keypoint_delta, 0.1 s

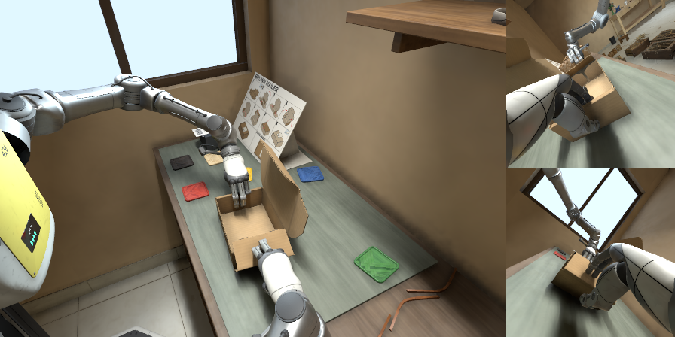R -12 612 451, -19 72 67, -20 -69 69, 43, tips 14 21 134, 26 80 135, 7 80 135, -11 44 72. L -89 638 725, 7 97 -24, -34 25 91, 22, tips 15 -32 134, 26 -70 135, 7 -70 135, -11 -42 70. Base. Camera 690, -3 58 82, 100 6 0

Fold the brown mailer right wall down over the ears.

R501501501501503496499497503t500500499i499500500m499501501r500500499 L503513500490500501493499493t500500500i500500500m500500500r500498508 B500500500
